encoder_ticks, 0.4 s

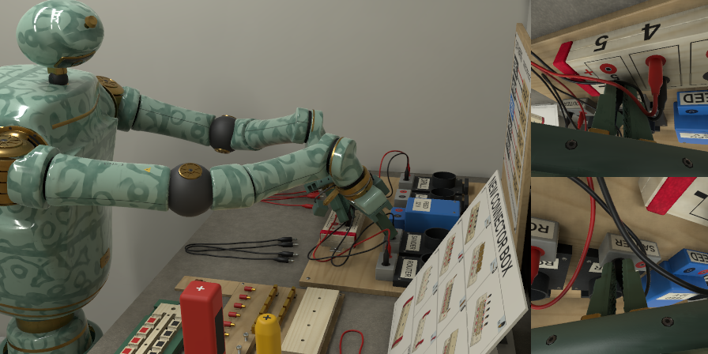R joints 92 -1 -69 38 78 -72 33, 760 -9 58, 51 23 -83, -42 91 -1, 9. L joints 79 20 -57 77 86 -86 27, 675 58 60, 40 -40 -82, 70 72 0, 10. Torso joints 239. Base. Camera 653 -1241 625, -11 93 -34, 99 10 -3
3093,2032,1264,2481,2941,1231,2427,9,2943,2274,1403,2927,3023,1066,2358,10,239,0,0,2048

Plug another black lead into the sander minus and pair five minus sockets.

3093,2048,1255,2513,2945,1229,2447,24,2944,2284,1407,2945,3028,1063,2366,25,240,0,0,2048
